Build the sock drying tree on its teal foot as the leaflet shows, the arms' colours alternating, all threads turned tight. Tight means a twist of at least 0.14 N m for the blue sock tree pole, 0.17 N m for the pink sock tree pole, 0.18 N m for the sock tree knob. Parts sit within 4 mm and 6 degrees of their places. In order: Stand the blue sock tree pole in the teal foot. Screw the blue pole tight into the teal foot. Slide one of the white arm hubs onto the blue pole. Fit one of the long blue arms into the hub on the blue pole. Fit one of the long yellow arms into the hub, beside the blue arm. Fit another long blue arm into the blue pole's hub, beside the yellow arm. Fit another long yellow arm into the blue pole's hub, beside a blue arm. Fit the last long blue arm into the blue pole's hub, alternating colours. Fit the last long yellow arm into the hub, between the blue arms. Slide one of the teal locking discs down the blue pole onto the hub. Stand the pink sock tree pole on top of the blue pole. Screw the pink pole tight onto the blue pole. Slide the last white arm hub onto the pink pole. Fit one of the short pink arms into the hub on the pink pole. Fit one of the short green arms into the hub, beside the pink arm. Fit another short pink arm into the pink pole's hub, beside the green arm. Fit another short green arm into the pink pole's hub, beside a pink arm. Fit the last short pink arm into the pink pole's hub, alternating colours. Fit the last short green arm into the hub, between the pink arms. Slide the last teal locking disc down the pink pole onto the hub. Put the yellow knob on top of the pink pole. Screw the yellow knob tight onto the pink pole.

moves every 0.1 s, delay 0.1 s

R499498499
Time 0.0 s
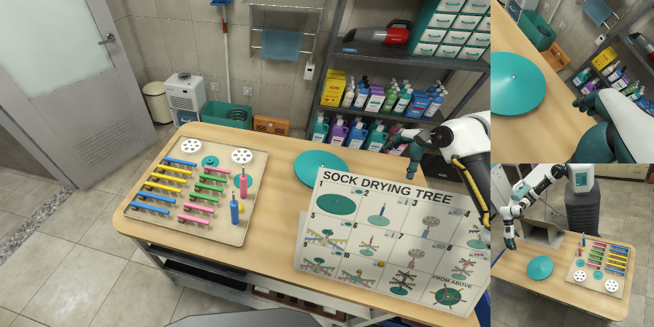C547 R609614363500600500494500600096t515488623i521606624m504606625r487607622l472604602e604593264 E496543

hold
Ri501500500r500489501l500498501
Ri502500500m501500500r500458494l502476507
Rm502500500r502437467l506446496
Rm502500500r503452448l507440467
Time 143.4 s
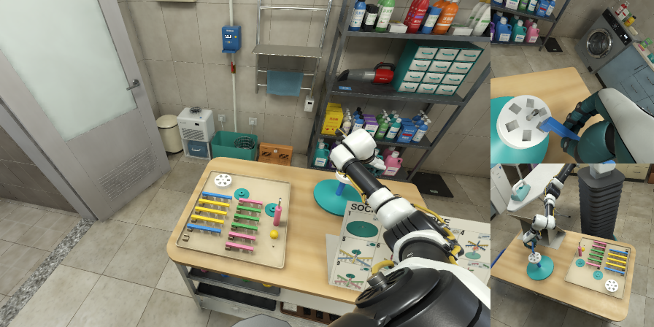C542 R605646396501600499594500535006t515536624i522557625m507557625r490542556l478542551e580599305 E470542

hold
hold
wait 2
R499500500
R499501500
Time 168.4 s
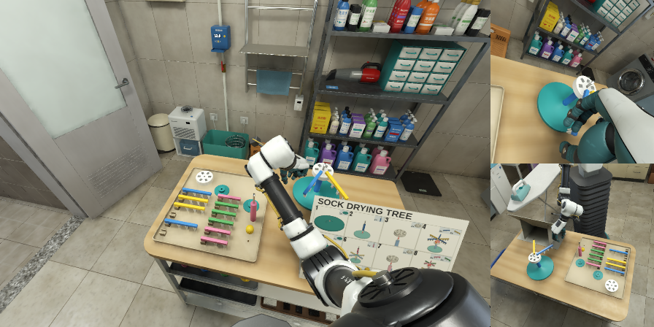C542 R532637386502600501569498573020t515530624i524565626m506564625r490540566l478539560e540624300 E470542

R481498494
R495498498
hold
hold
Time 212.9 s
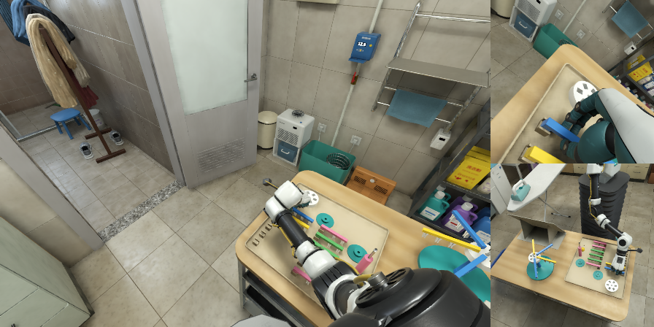C542 R545685390500600500565500576009t515533625i524558626m507557626r490540566l478539560e545627292 E470542

Rt502520492i498492496m499492495r500500497l501500497
Rt503525490i497489495m499489494
Rr500500497l501501497
Ri498488496m499488495r500500497
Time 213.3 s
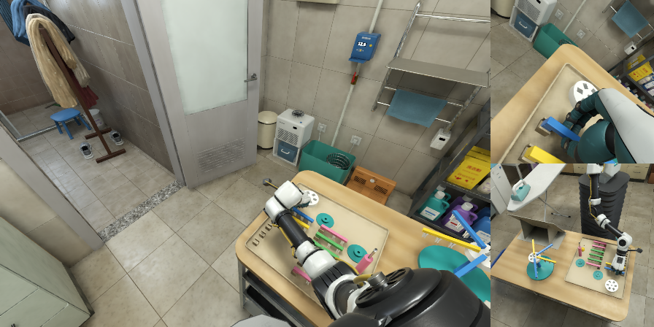C542 R545685390500600500565500576007t515536624i523558625m506557625r490540563l479539557e544627292 E470542

Rr500500497l500500498
Rm499488494r500500497l500500498
hold
Rr500501497l500501498
hold
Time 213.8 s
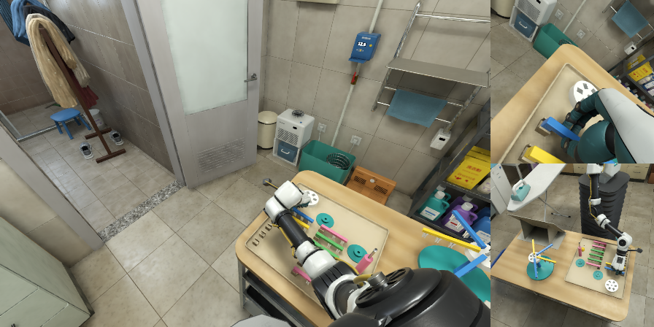C542 R545685390500600500565500576006t515536624i524557625m506557625r490540559l479540554e544627292 E470542

R500494499
R500488499m499489494r499501499l500501498
R500475499
R500459500
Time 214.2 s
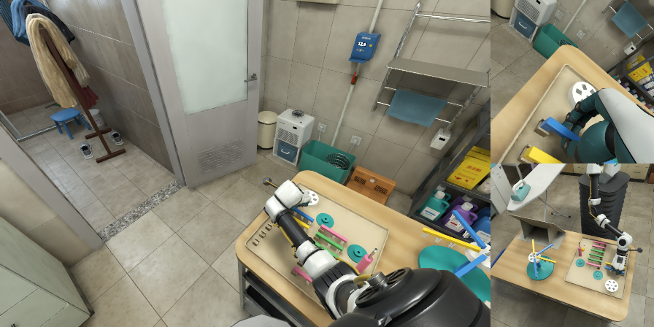C542 R545683390500600500565500576006t515536624i524557625m506557625r490541557l478541552e545627292 E470542

R508448504500497500500r500502499
R521446510500493500500
R533451516500490500500
R540455520500488500500
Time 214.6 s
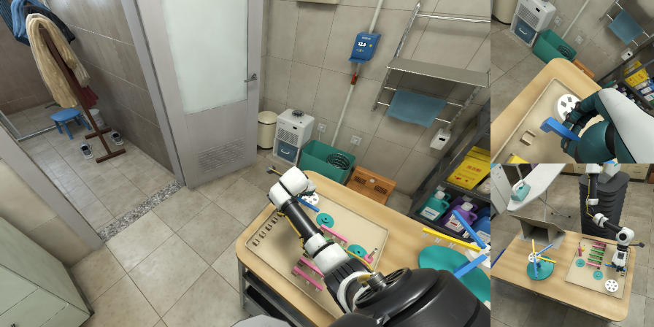C542 R549667392500600500562500579006t515536624i524557625m506557625r490543556l478542551e554624293 E470542

R542457522500487500500
R542458522500486500500
R542457522500486500500
R542458521500486500500
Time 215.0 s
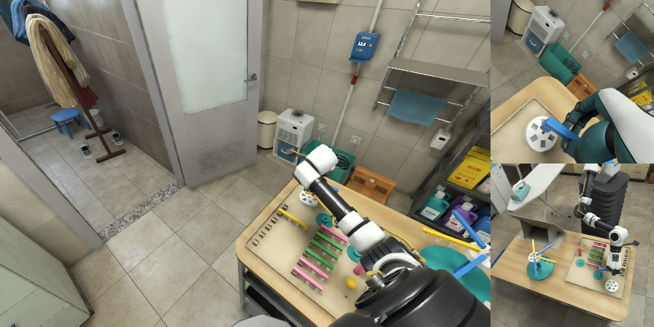C542 R566649401500600500545500589006t515536624i524557625m506557625r490543556l478542551e576606300 E470542

R542457521500487500500
R543458521500487500500
R540460520501488500500
R534466517501489500500t502523491
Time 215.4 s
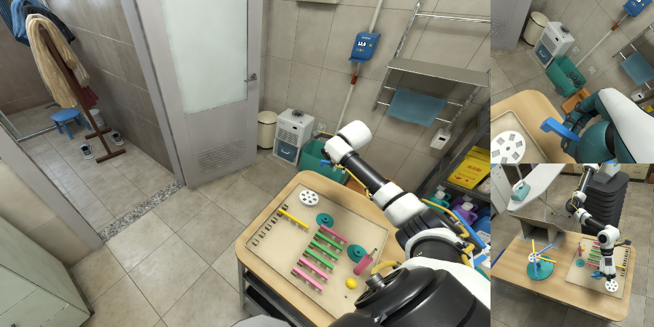C542 R581635408500600500531500595006t515536624i524557625m506557625r490543556l478542551e585593304 E470542

R522476511500492500500
R511487505
R502495500500499500500
hold
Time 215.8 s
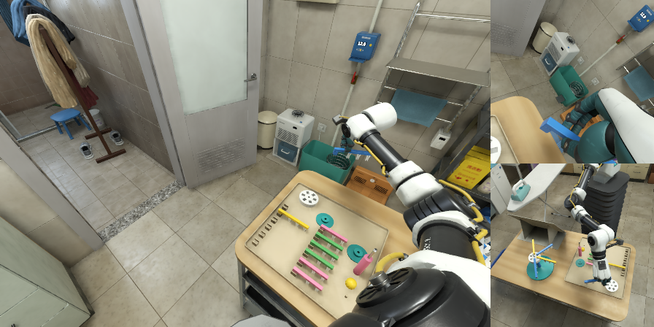C542 R591626413500600500520500598006t515536624i524557625m506557625r490543556l478542551e586586308 E470542

hold
hold
hold
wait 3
R499498498 B498499497
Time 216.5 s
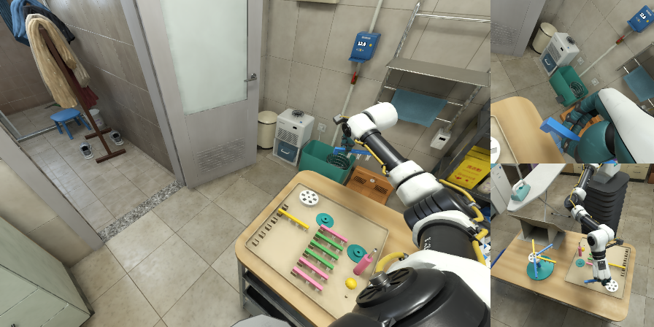C542 R591626413500600500520500598006t515536624i524557625m506557625r490543556l478542551e586586308 E470542

B492498486
B484496471
B476493456
B469491444
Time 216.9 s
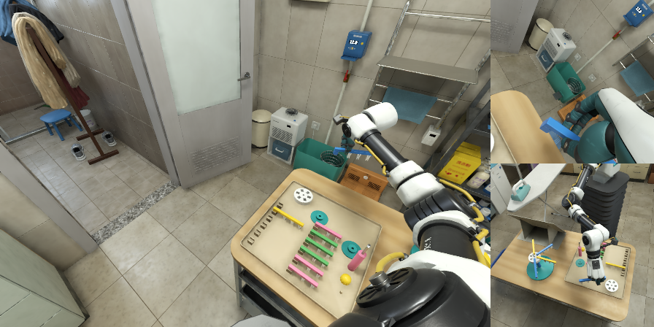C542 R592626413500600499520501598006t515536624i524557625m506557625r490543556l478542551e588585306 E470542

B463491434
B460490429
B459490427
B460490428
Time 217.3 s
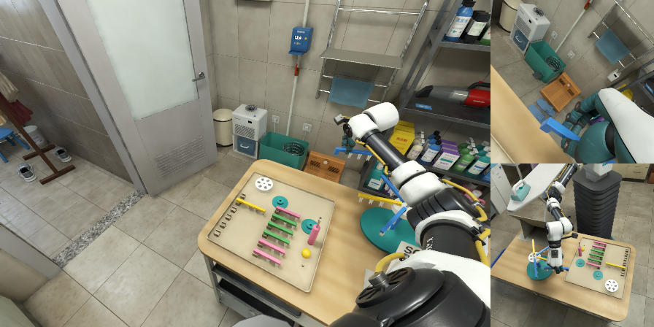C542 R591626413500600500520500598006t515536624i524557625m506557625r490543556l478542551e586585307 E470542

B463491433
B468492441
B475494454
Rt501523491i497488495 B483495468
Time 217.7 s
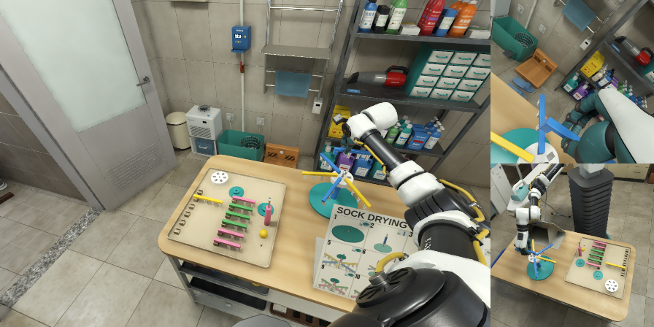C542 R590626414499600500520500598006t515536624i524557625m506557625r490543556l478542551e587585307 E470542

B492497484
hold
hold
hold
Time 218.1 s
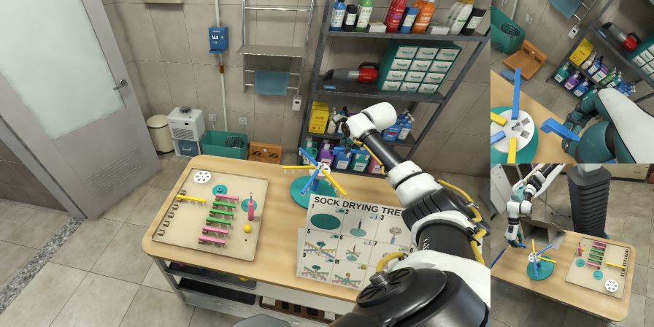C542 R590626414500600500520500598006t514536624i522557625m506557625r490543556l478542551e585586309 E470542

hold
hold
hold
hold
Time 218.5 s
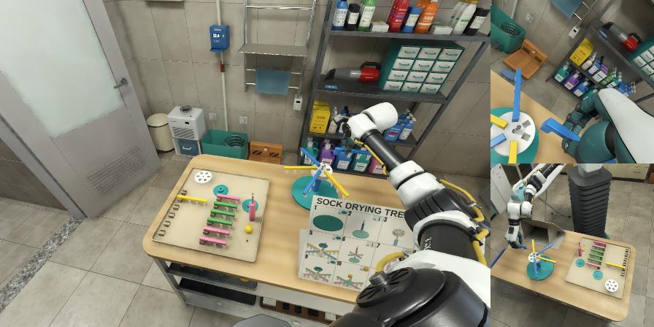C542 R591626413500600500520500598006t514536624i522557625m506557625r490543556l478542551e586585308 E470542

hold
R495513499501498497500
R492527499502497495500
R492540499502496494500
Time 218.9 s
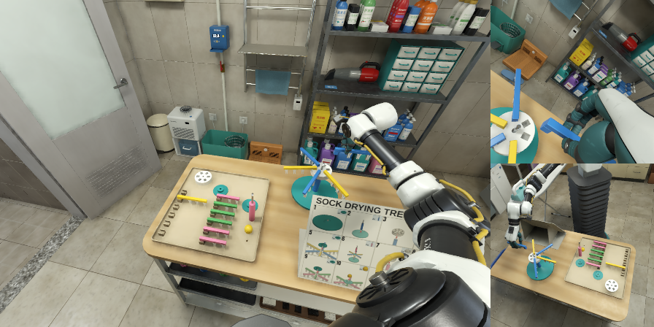C542 R591627414501600500519499598006t514536624i522557625m506557625r490543556l478542551e586586308 E470542

R494541500502497494500
R497534499501498496500
R499522499
R501510499
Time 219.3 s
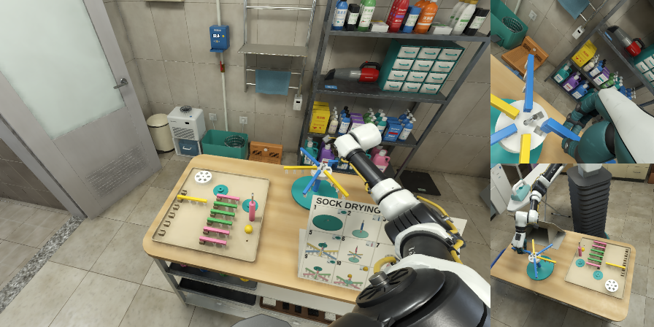C542 R589643414508600502515497599006t514536624i522557625m506557625r490543556l478542551e580596307 E470542

hold
R499498498
hold
hold
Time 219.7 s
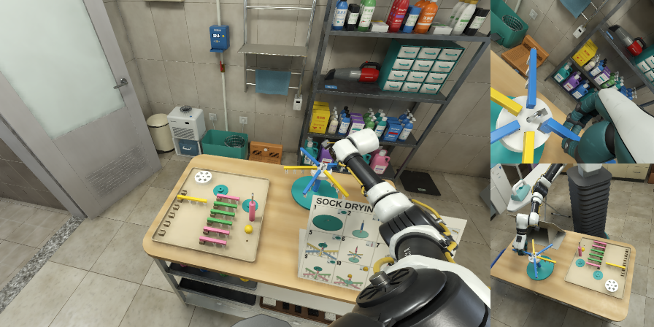C542 R589646414508600502515496599006t514536624i522557625m506557625r490543556l478542551e578598307 E470542

R500499498501499500500
R500501498
R500502498501500499500
R499503499
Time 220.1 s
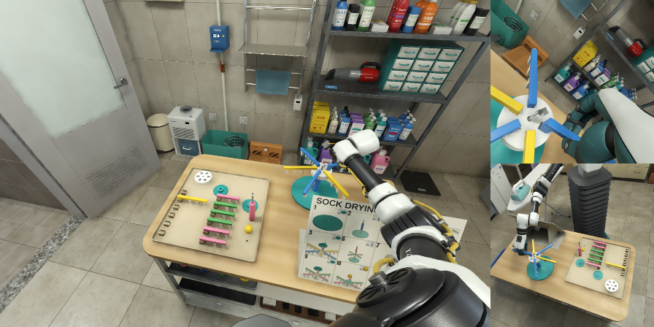C542 R589646414508600503514496599006t514536624i522557625m506557625r490543556l478542551e579598307 E470542

R498503499
R498503499
hold
hold
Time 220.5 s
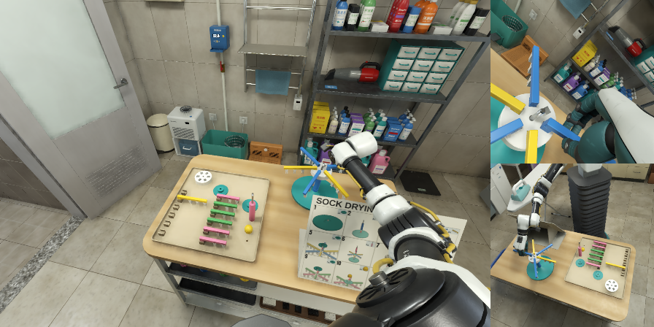C542 R589648414509600504515495599006t514536624i522557625m506557625r490543556l478542551e578599307 E470542

hold
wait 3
R500497498
hold
hold
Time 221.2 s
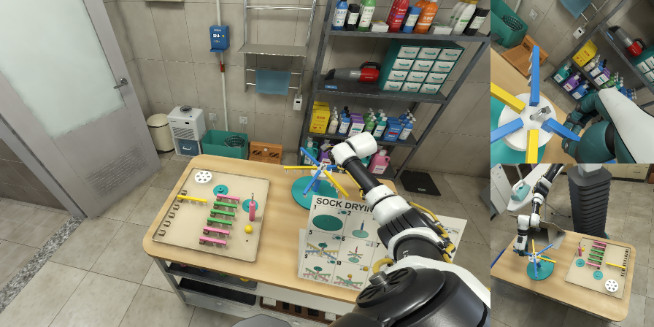C542 R589648414509600504515495599006t514536624i522557625m506557625r490543556l478542551e578599307 E470542

hold
R500501498
R500504498
R500506498
R499505498500501500500
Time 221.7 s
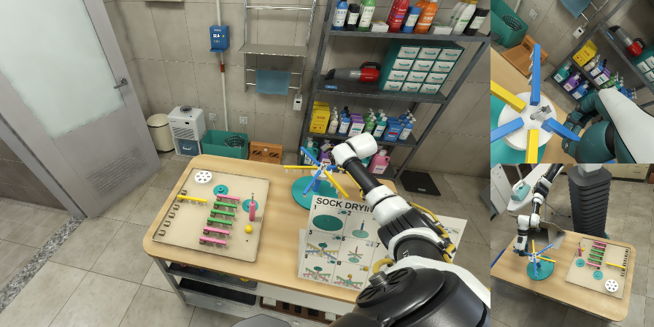C542 R590649414509600504515495599006t514536624i522557625m506557625r490543556l478542551e578599307 E470542

R498502495500507500500
R497500492501514500500
R496498490501519500500
R496498489500521500500
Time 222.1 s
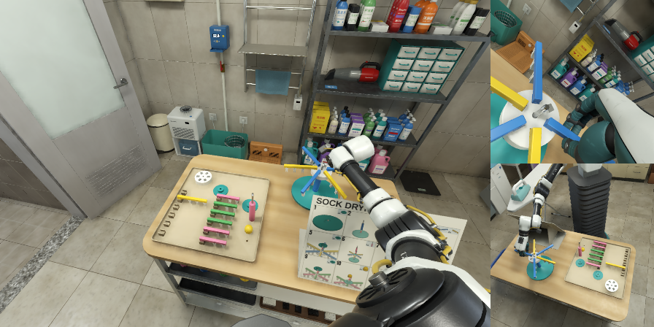C542 R589651412509600503526495596006t514536624i522557625m506557625r490543556l478542551e576602305 E470542

R495498489500521500500
R494498490500520500500
R494498491500520499500
R493498491500520499500
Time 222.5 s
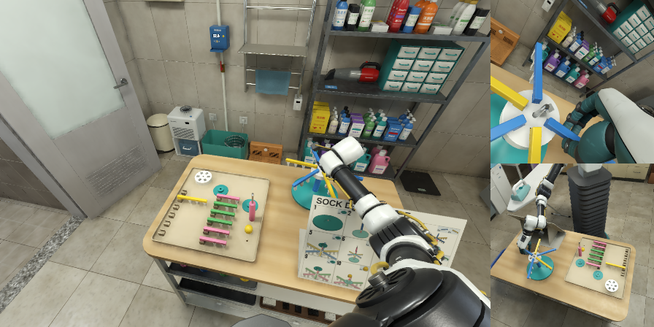C542 R588651409509600501549495587006t514536624i522557625m506557625r490543556l478542551e574604305 E470542

R493499491499520500500
R492498491499520500500
R492498492500520500500
R491498493500521499500
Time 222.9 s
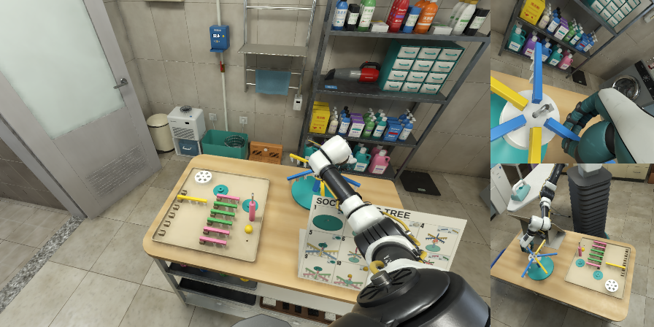C542 R585651405509600498573495569006t514536624i522557625m506557625r490543556l478542551e565608308 E470542

R491498493500520500500
R490498494500520500500
R491498494500520500500
R491498495499519500500
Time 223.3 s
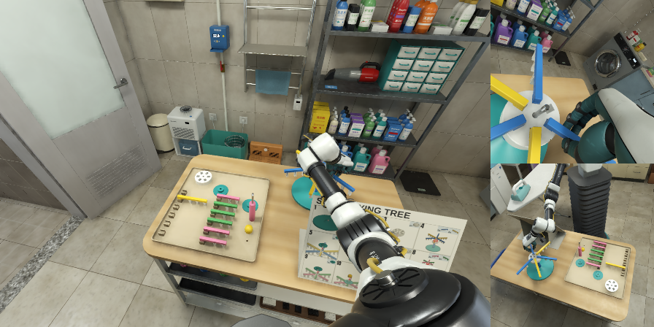C542 R582651404508600496587495550006t514536624i522557625m506557625r490543556l478542551e558609311 E470542

R494498496499513500500
hold
hold
hold
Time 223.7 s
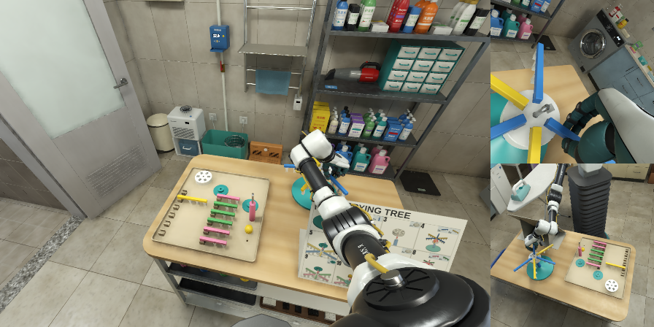C542 R580651402507600494594495532006t514536624i522557625m506557625r490543556l478542551e552608315 E470542

hold
hold
hold
hold
Rt501511496i500494498m500494497
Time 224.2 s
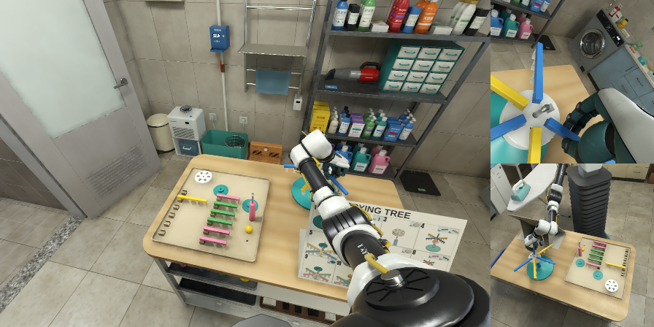C542 R580651403507600494594495533006t514536624i522557625m506557625r490543556l478542551e552608315 E470542

Rt499500500i500499500m500499500
Rt500498500i500502500m500502500
Rt500496500i500504500m500504500
Rt500496500i500506500m500506500r500499502l500499501
Rt501496500m500505500r500500504l501498505
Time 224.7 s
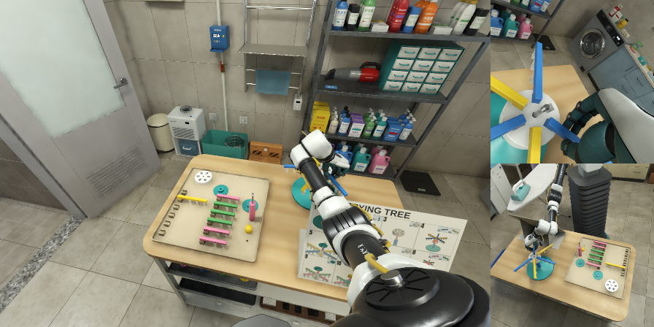C542 R580651402507600494594495533012t514533624i523560625m506559625r490543556l478542551e552608315 E470542

Rt501498500r500499504l500499504
Ri501501500r500497504l501498504
R500495498r500497504l500499504
R500490498r500499505l501499504
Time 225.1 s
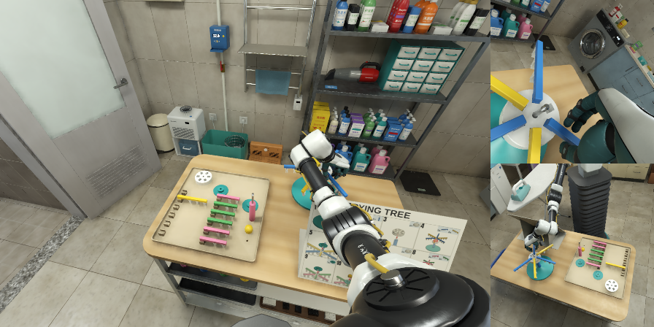C542 R580651403507600494594495533020t514529624i523564625m506564625r490541561l479539556e552608315 E470542

R499479498
R498465499r500500502
R487461496501495500500r500500501
R469470492501488501500
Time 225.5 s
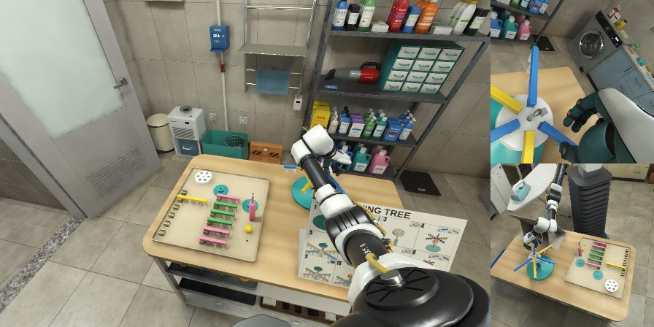C542 R580644402507600494594495533020t514529624i524564625m506564625r490540565l479539559e553607316 E470542

R454488488501483503500
R447501487500480504500
R445511486500479503500
R445519487501479503500
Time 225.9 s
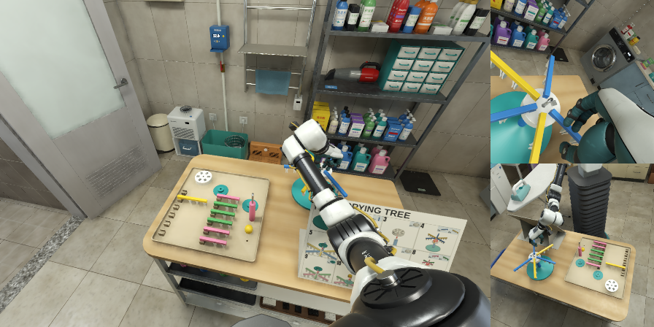C542 R565638399506600497586497550020t514529624i524564625m506564625r490540566l479539559e554611311 E470542

R447524487501480503500
R447525488501480504500
R453523489501482503500
R462518491501486503500
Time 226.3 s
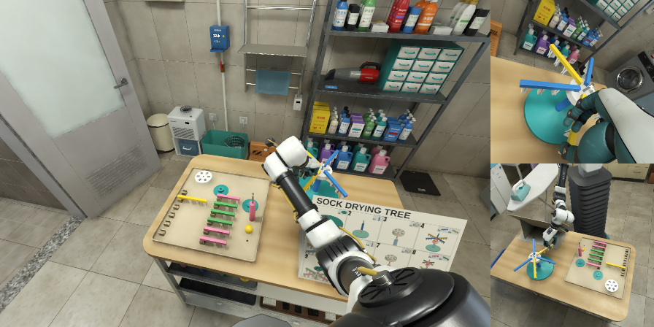C542 R545647395503600499569499572020t514529624i524564625m506564625r490540566l479539559e547620302 E470542

R475511493501491502500
R487504496
hold
R500499499
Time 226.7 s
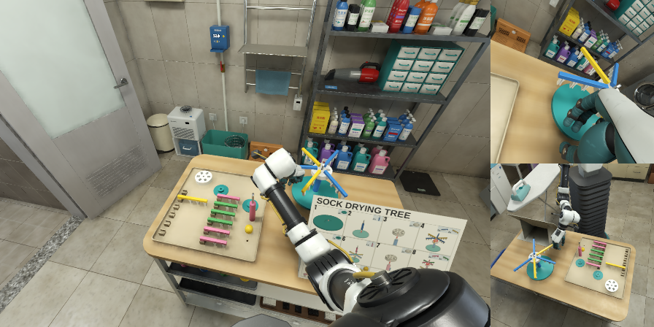C542 R534652393500600500559500581020t514529624i524564625m506564625r490540566l479539559e542624298 E470542

hold
hold
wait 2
R499499500
hold
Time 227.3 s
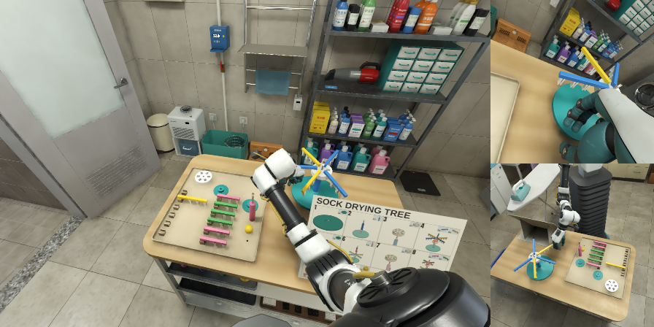C542 R534652393500600500559500581020t514529624i524564625m506564625r490540566l479539559e542624298 E470542

hold
hold
B500500501
B505503509
B513509523
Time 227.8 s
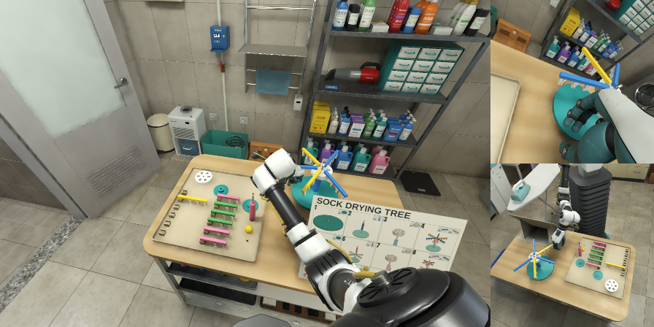C542 R533653394500600500559500581020t514529624i524564625m506564625r490540566l479539559e541624298 E470542

R497498500 B521516539
B528522554
B534526564
B537528570
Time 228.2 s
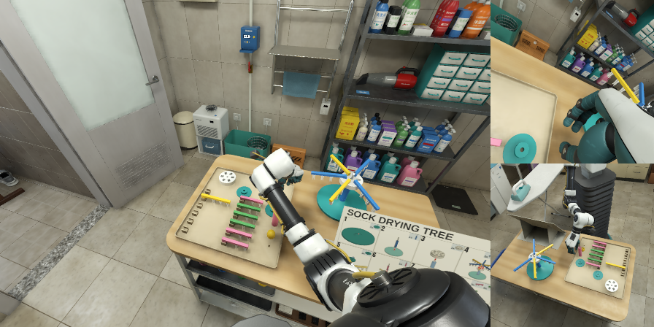C542 R532652394500600500559500581020t514529624i524564625m506564625r490540566l479539559e543624296 E470542

B536528569
B535527567
B530523558
B523518545
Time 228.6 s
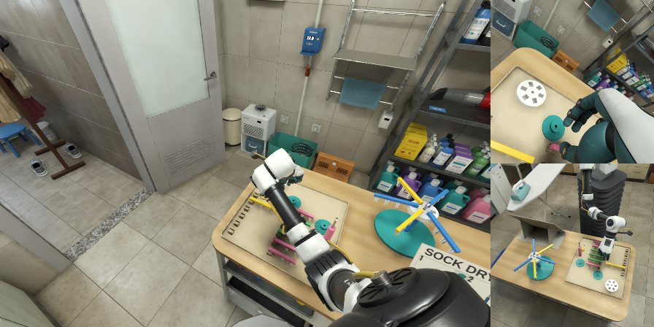C542 R534653393500600500559500581020t514529624i524564625m506564625r490540566l479539559e546624295 E470542

B515512529
B507505514
hold
hold
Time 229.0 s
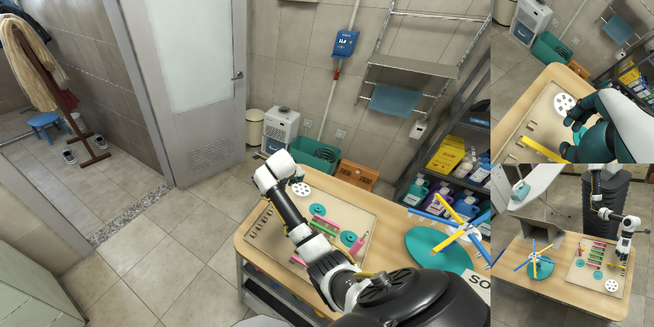C542 R535652393500600500559500581020t514529624i524564625m506564625r490540566l479539559e545624297 E470542

hold
hold
hold
hold
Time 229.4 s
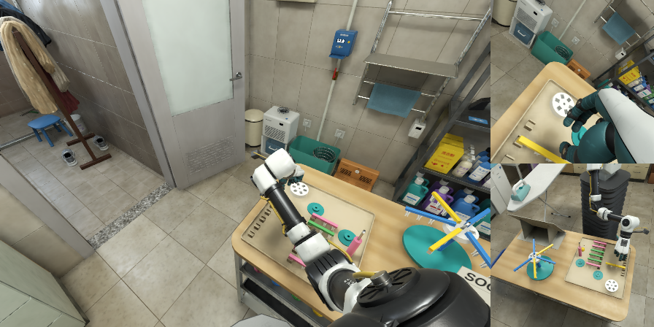C542 R533652393500600500559500581020t514529624i524564625m506564625r490540566l479539559e542624298 E470542

hold
hold
hold
hold
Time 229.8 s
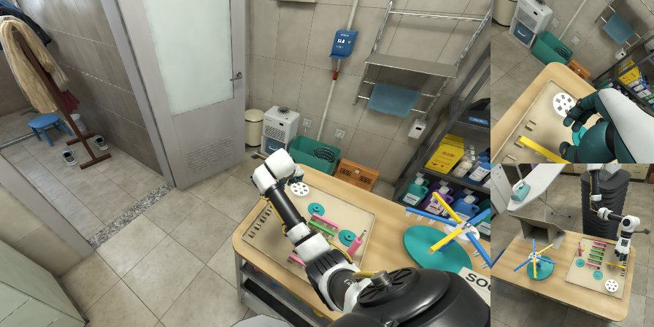C542 R533653393500600500559500581020t514529624i524564625m506564625r490540566l479539559e542624298 E470542

hold
R498514498
R498530498
R498545497
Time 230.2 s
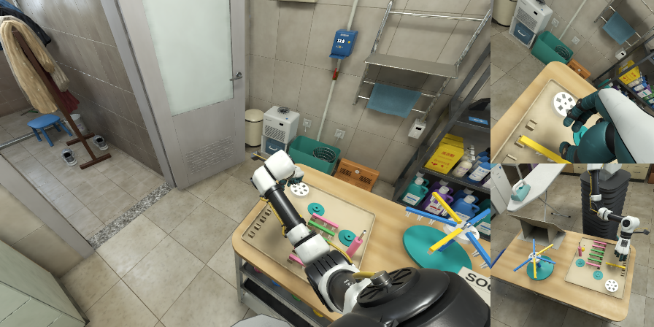C542 R533658393500600500559500581020t514529624i524564625m506564625r490540566l479539559e541625296 E470542

R498548498
R498543498
R499532498
R499515499
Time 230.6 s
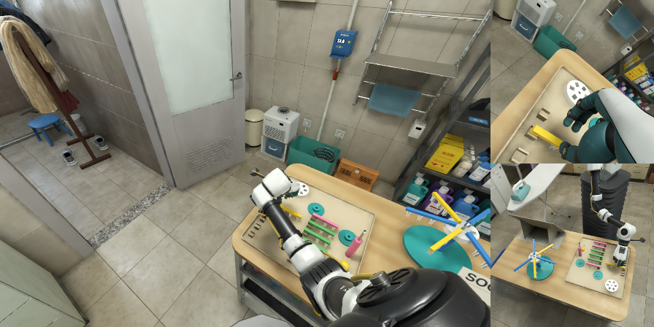C542 R533673393500600500559500581020t514529624i524564625m506564625r490540566l479539559e539627294 E470542

hold
hold
R500498499
hold
R500504499
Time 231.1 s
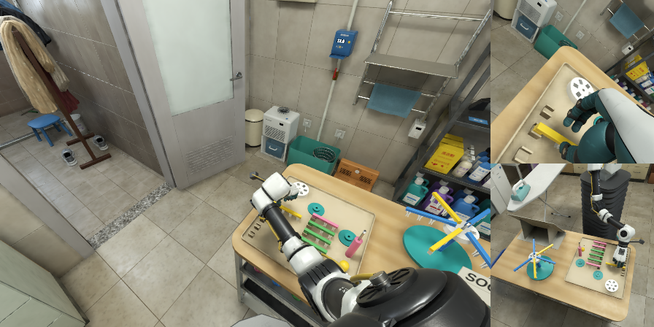C542 R533676393500600500559500581020t514529624i524564625m506564625r490540566l479539559e538627294 E470542

R500514500
R499521500
R499519500
R499512499
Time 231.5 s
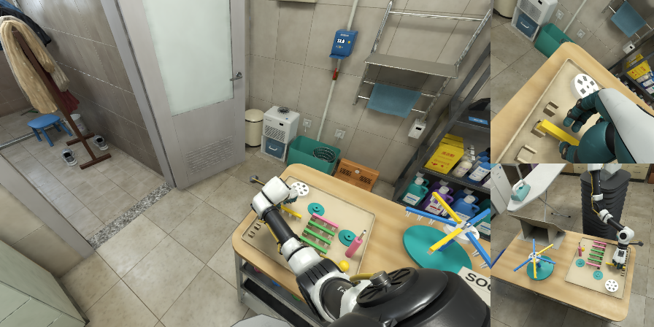C542 R533682393500600500559500581020t514529624i524564625m506564625r490540566l479539559e537627294 E470542

hold
R499500499
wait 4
Rt501504500i500495500m500495500
hold
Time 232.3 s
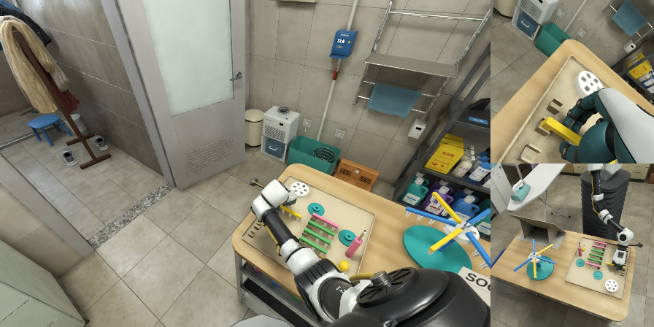C542 R533685393500600500559500581020t514529624i524564625m506564625r490540566l479539559e536627294 E470542

Ri500494500m500495500
Rt500503501i500494500m500495500
Ri500494500m500495500
Rt500499500i500499500m500497500
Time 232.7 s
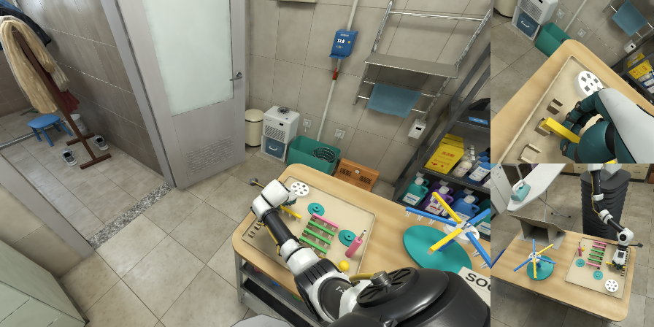C542 R533685393500600500559500581011t515533624i524558626m506558626r490540566l479539559e536627294 E470542

Rt501510497i498495498m500497498r500500499
Rt502520493i498491496m500493496r500500497l500501498
Rt503527489i497487494m499490494l501500497
Rt502525489m499489494r500500497l501500497
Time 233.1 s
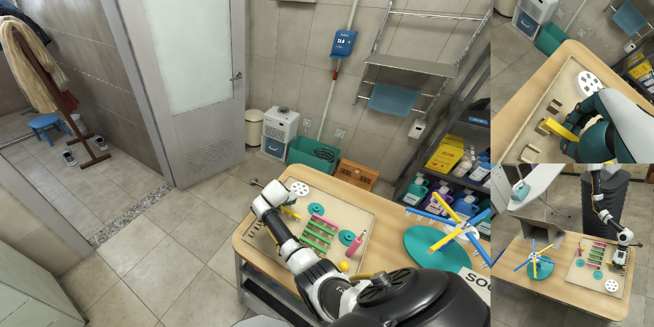C542 R533685393500600500559500581008t515534624i524557626m506556625r490540565l479539558e536627294 E470542

Ri497486495m499488494r500500497l501500498
Rt503524490r500500497l500500498
Ri497485494r500500497l500500498
hold
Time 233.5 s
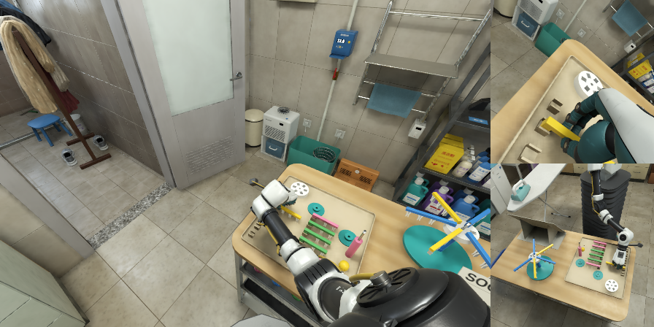C542 R533685393500600500559500581006t515535624i524557626m506556625r490540561l479539555e536627294 E470542

Rr500501497l500501498
hold
R500495499
R500491499t502524490r499501499l500501499
